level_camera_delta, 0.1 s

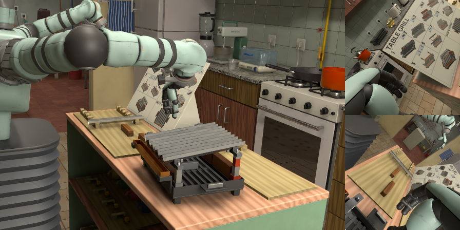R 10 302 1120, 6 100 5, -37 -3 93, 30, tips 12 18 104, 18 60 105, 4 61 105. L -256 223 1797, 0 100 -1, -100 0 -2, 40, tips 13 -13 104, 18 -65 105, 3 -66 105. Base. Camera 1340, 1 27 96, 100 -4 0

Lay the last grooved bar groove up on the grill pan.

R472509548500498501501t500500500i500500500m500500500 L500500500500500500501t500500500i500500500m500500500 B500500500
